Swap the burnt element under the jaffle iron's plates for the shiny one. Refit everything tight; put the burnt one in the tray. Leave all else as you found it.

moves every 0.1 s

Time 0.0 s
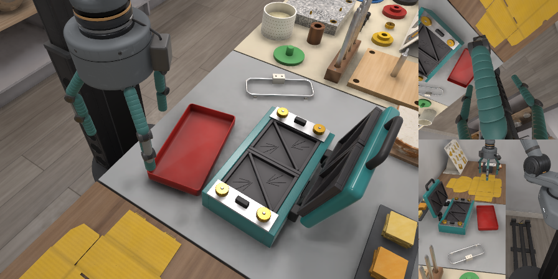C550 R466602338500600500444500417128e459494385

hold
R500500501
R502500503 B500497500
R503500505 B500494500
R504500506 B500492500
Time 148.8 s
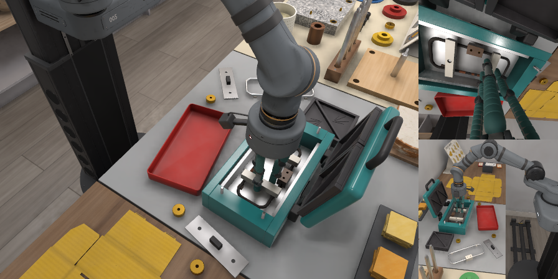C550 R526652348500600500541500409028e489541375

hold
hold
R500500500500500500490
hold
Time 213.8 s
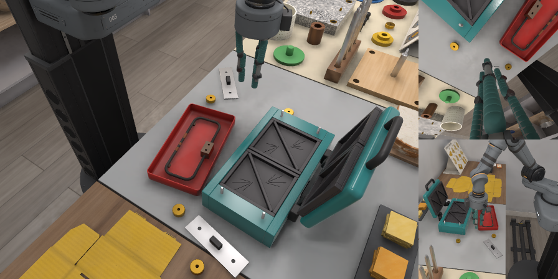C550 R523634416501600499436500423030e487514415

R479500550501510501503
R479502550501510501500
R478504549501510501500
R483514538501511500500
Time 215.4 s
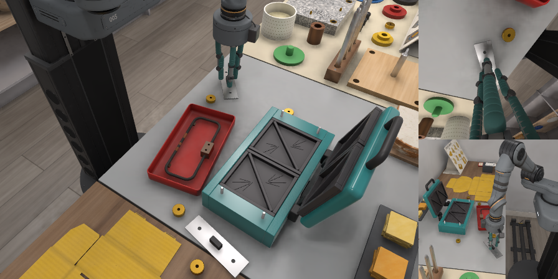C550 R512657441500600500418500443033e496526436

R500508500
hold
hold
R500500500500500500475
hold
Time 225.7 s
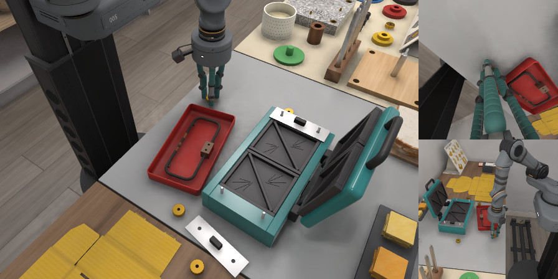C550 R499659423500600500589500453025e487527422

R501472500500491500500
R500462500500486500500
R500458500500483500500
R502458499500481500500
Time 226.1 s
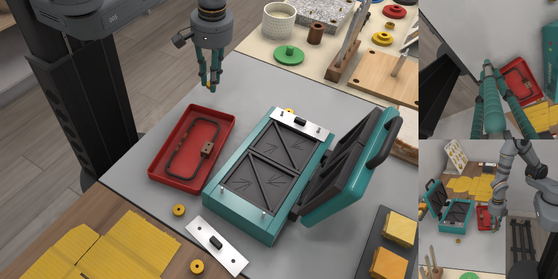C550 R499644423501600500596499471025e478515420

R506464495500481501500
R518477488500481501500
R529490481500481501500
R535497476500481500500
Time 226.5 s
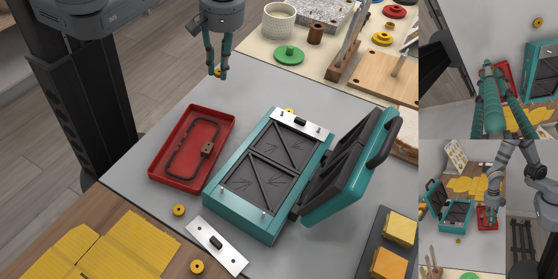C550 R506633418499600500600501499025e475509416

R538500474500481499500
R537500474499481499500
R538500474499481499500
R538500474499482499500
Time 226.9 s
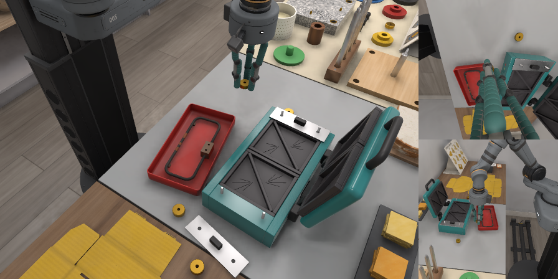C550 R522633406499600501596500528025e484515410

R537500475499482499500
R537500475499481499500
R536501476500481499500
R528507480500483499500
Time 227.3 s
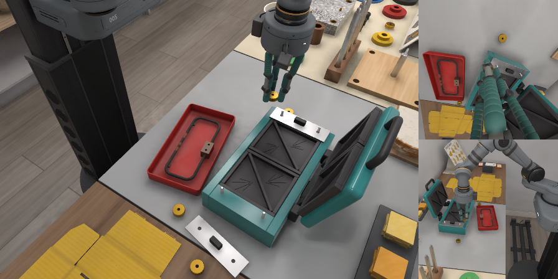C550 R538633395499600501585500553025e494522405

R519511487499486499500
R509508494499492499500
hold
hold
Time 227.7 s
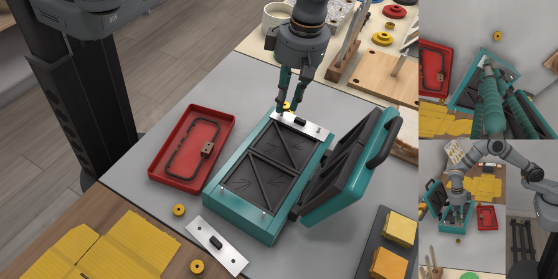C550 R543636391500600500577500564025e498526403

hold
R500502500
R501505500
R501507500
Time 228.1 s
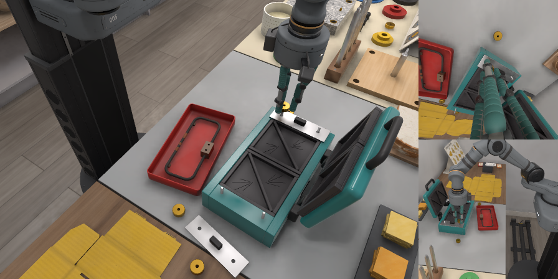C550 R543637391500600500577500564025e498527403

R500507500
R500504500
hold
hold
hold
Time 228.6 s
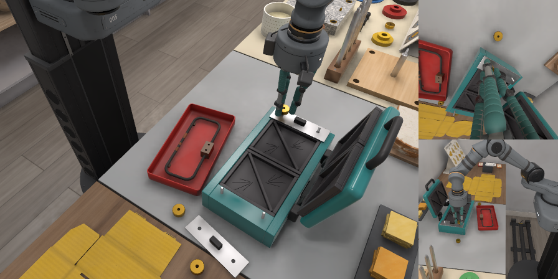C550 R543639391500600500577500564025e499528403

R500505500
R500509500500504500500
R500507500500524500500
R500502500500546500500e498502499
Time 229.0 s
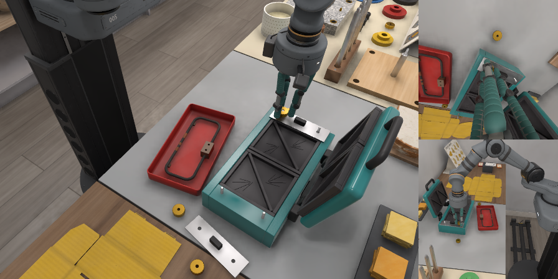C550 R543641391500600500586500552025e500529403

R500502500500556500500
R500502500500559500500
R500502500500560500500
R500502500500559500500
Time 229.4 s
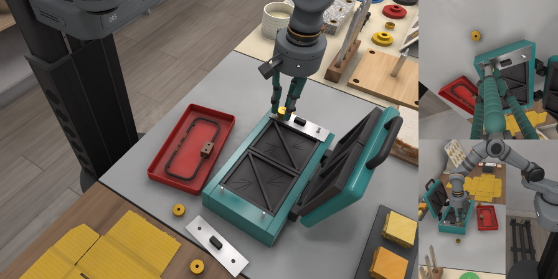C550 R543641391500600500595500469025e499529403

R500502500500559500500
R500502500500559500500
R500502500500559500500
R500502500500559500500
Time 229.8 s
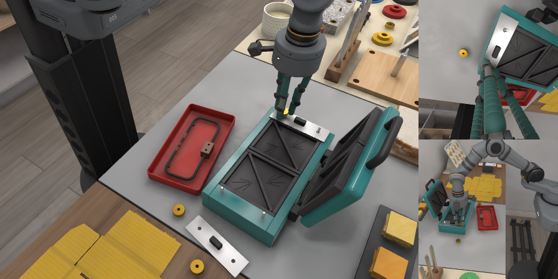C550 R542641391500600500537500407025e500528403

R500502500500559500500
R500502500500559500500
R500502500500559500500e501502500
R500502500501559500500
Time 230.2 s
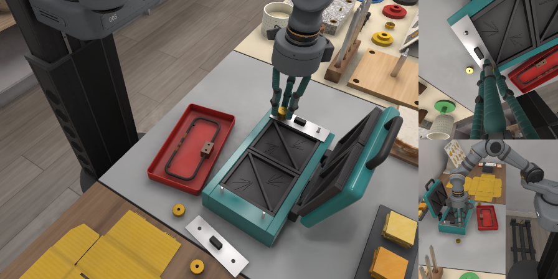C550 R542641391500600500452500412025e500528403

R500502500501559500500
R500502500500559501500
R500502500500559500500
R500502500500560500500
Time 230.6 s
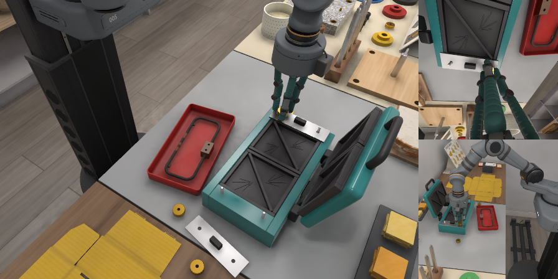C550 R542641391500600500402500481025e501527403

R500502500501559500500
R500502500500559500500
R501502500500559500500e501502500
R501502500501559500500
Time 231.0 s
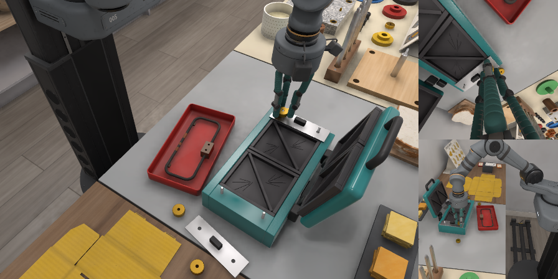C550 R542641391500600500423500563025e502527404

R501502500501559500500
R501502500500559501500
R501502500500559500500
R501502500500555500500
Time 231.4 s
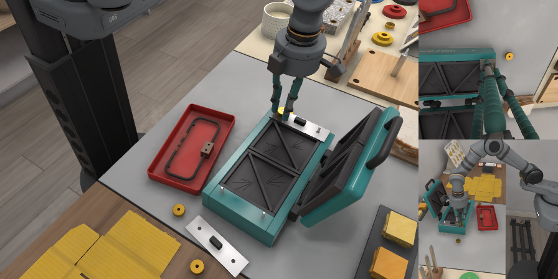C550 R543641391500600500499500600025e503526404

R501502500501535500500
R501502500501513500500
hold
hold
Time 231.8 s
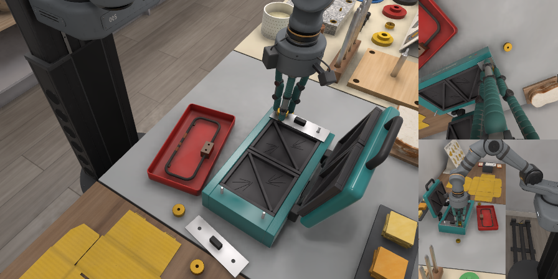C550 R543641391500600500530500596025e503526404

R501502500500500500510
R501502500500500500508
hold
hold
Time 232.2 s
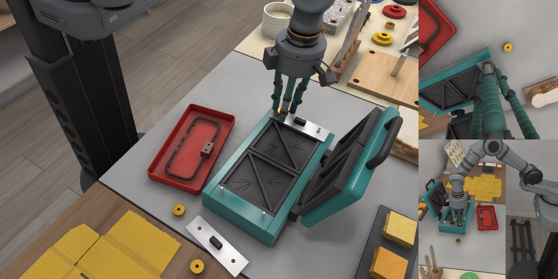C550 R543642391500600500529500596033e503526404

R499499500500488500500
R499500500500466500500
R500500500500450500500
R500500500500446500500
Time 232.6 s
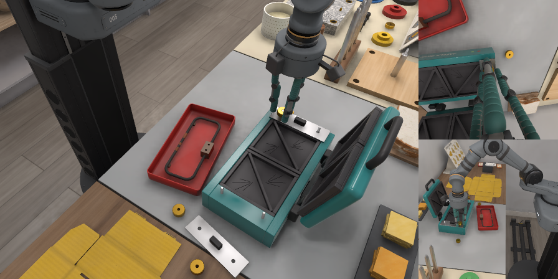C550 R543642391500600500486500599033e503526404

R500500500500445500500
R500500500500445500500
R500500500500445500500
R500499500500445500500
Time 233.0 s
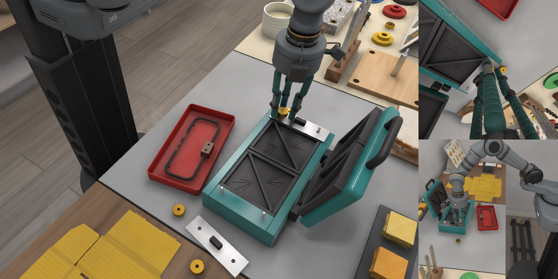C550 R543642392500600500418500557033e502527404

R500499500500445500500e495503498
R500500500500445500500
R499500499500446500500
R500500500501445500500
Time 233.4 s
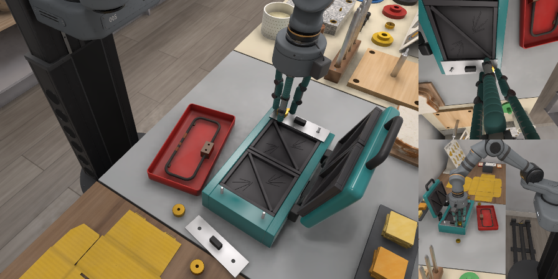C550 R543641391500600499402500479033e501528403

R500500500501445500500
R500500500500445500500
R500500500500445500500
R500500500500445500500
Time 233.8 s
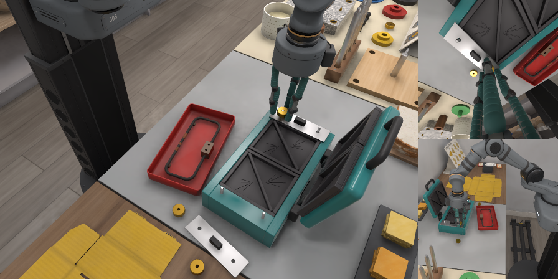C550 R543641391500600500450500413033e501528403

R500500500500445500500
R500500500500445500500
R499500500500445500500
R499500500500445500500
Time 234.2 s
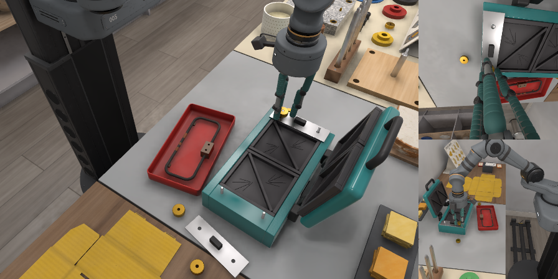C550 R543641391500600500530500405033e500528403

R500500500500445500500
R500500500500445500500
R500500500500445500500
R500499500500445500500
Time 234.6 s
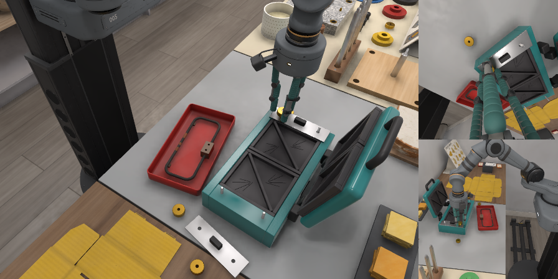C550 R542641391500600500590500457033e500529403

R500499500500457500486
R500500500500479500500
hold
hold
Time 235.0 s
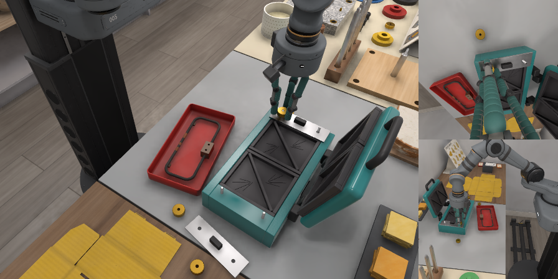C550 R542641391500600500600500496027e500529403

hold
hold
hold
R500500500500500500490
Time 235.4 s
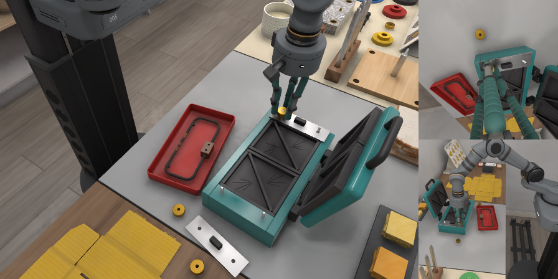C550 R542641391500600500600500495025e500529403

R500500500500513500500e497503499
R500500500500535500500
R500500500500550500500
R500500500500554500500
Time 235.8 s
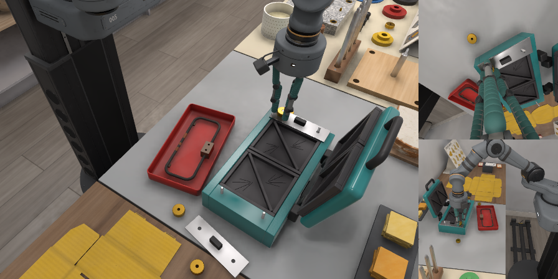C550 R543641391500600500588500453025e499529403

R500500500500555500500
R500500500500555500500
R500500500500555500500
R500500500500555500500
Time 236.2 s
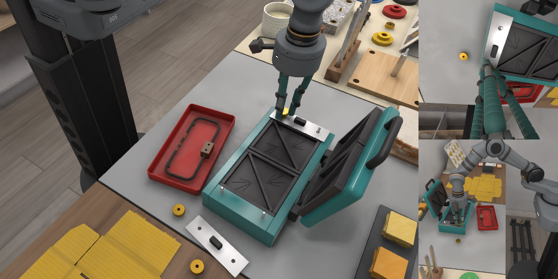C550 R543641391500600500525500403025e500528403

R499500500500555500500
R499500500500555500500
R499500500501555500500
R499500500501555500500
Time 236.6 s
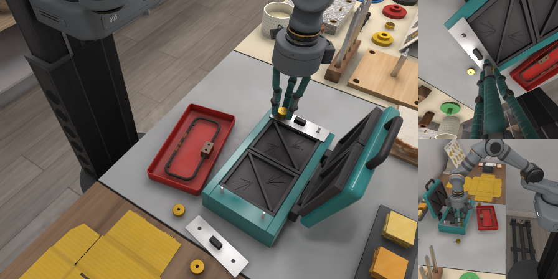C550 R543641391500600500446500416025e501528403

R500500500500555500500
R500500501500555500500e499502500
R500500501501555500500
R500500500501555500500
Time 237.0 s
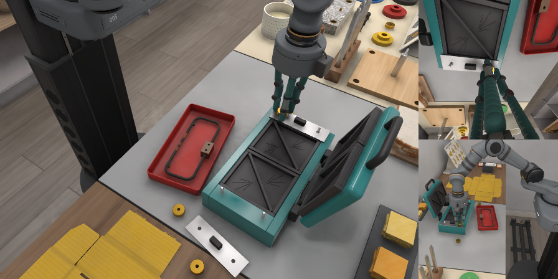C550 R543641391500600500401500483025e501528403

R500500501500555500500
R500500501500555500500
R500500501501555500500
R500500501501555500500
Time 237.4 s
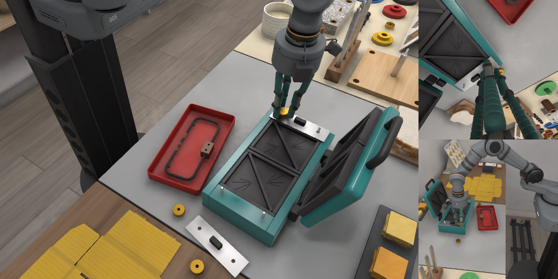C550 R542641391500600500421500561025e501527404

R500500500500555500500
R500500500500555500500
R501500500501555500500
R501500500501555500500
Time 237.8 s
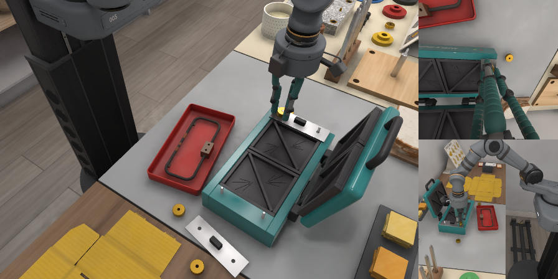C550 R542641391500600500491500600025e502526404

R501500500500543500500
R501500500500521500500
hold
hold
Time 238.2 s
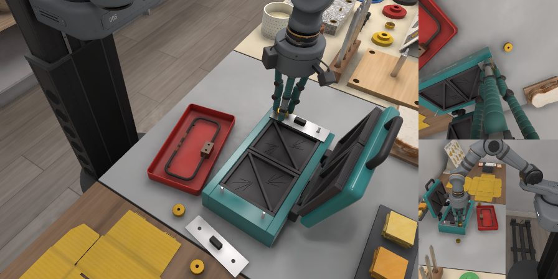C550 R542641391500600500530500595025e503526404

R501500500500500500510
R501500500500500500508
hold
hold
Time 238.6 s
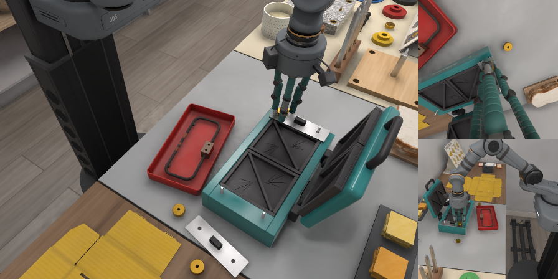C550 R543641391500600500530500595033e503526404

R499500500500496500500
R499500500500477500500
R500500500500457500500
R500500500500447500500
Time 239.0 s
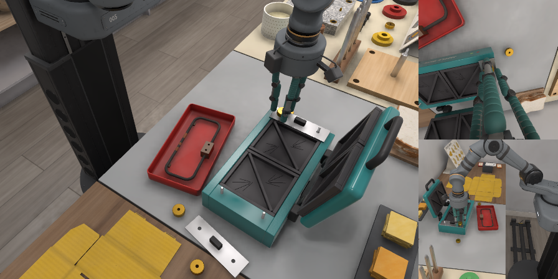C550 R543641391500600500497500600033e503526404

R499500500500445500500
R499500500500445500500
R500500500500445500500
R500500500500445500500e496504498
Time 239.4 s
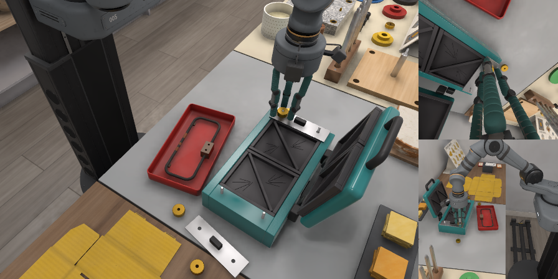C550 R542641391500600500425500566033e502526404

R500500500500445500500
R500500499500445500500
R500500500500445500500
R500500500500445500500
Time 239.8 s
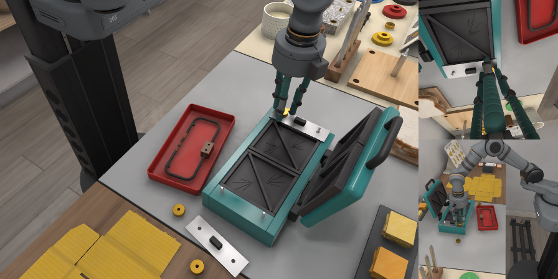C550 R542641391500600500401500489033e501527403

R500500500500445500500
R500500500500445500500
R500500500500445500500
R500500500500445500500
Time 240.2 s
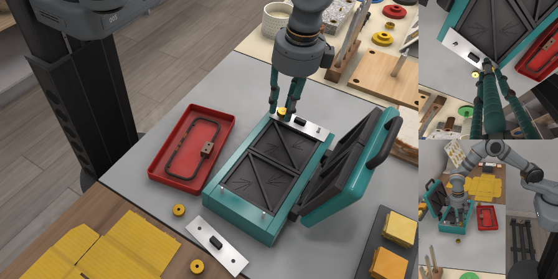C550 R542641391500600499441500419033e500528403

R500500500500445500500
R500500500500445500500
R500500500500445500500
R500500500500445500500
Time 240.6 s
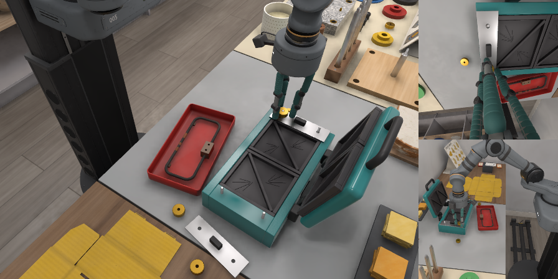C550 R542641391500600500519500402033e500528403

R500500500500445500500
R500500500500445500500
R500500500500445500500
R500500500500445500500
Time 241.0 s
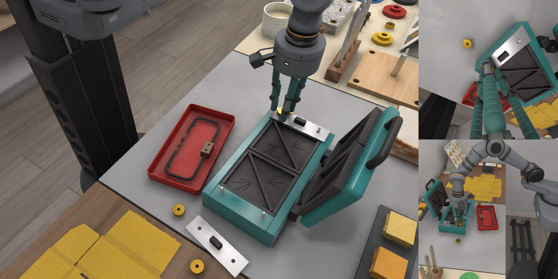C550 R542641391500600500585500448033e500528403

R500500500500449500486
R500500500500468500500e498503499
R500500500499488500500
hold
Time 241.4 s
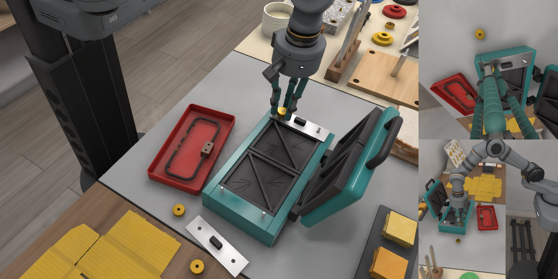C550 R542641391500600500600500495026e499529403

hold
hold
R500500501500500500490
hold
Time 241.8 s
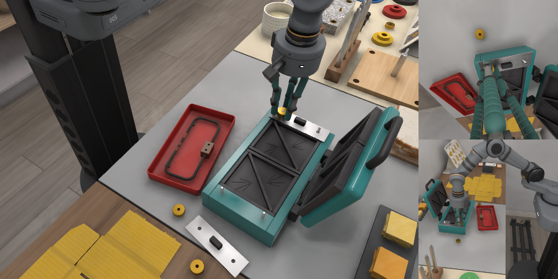C550 R542641391500600500600500495025e499529403

R500500501500504500500
R500500501501523500500
R500500501501544500500
R500500501500553500500
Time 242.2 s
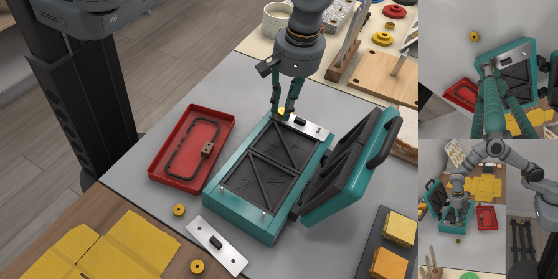C550 R542641391500600500593500462025e499529403

R500500500500555500500
R500500500501555500500
R500500500501555500500
R500500500500555500500
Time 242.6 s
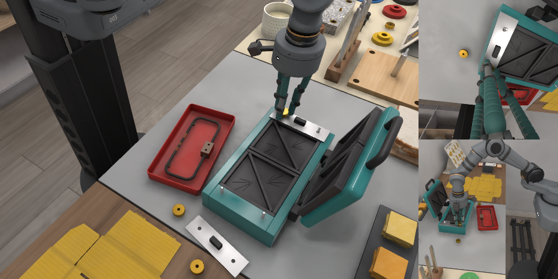C550 R542641391500600500535500406025e500528403

R500500500500555500500e499500500
R500500500500556500500
R500500500500555500500
R500500500500555500500
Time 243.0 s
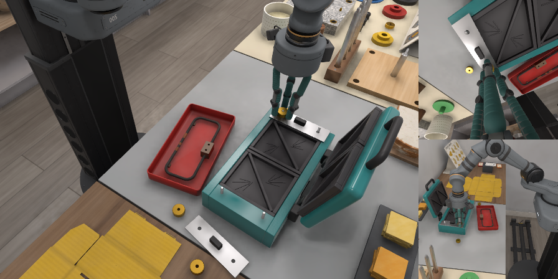C550 R542641391500600500455500411025e500528403

R500500500501555500500
R500500500500555500500
R500500500500555500500
R499500500500555500500
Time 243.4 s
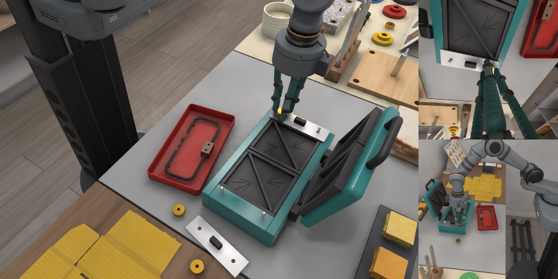C550 R543641391500600500404500473025e501527403

R499500500500555500500
R499500500500555500500e499502499
R499500500500555500500
R499500500500555500500
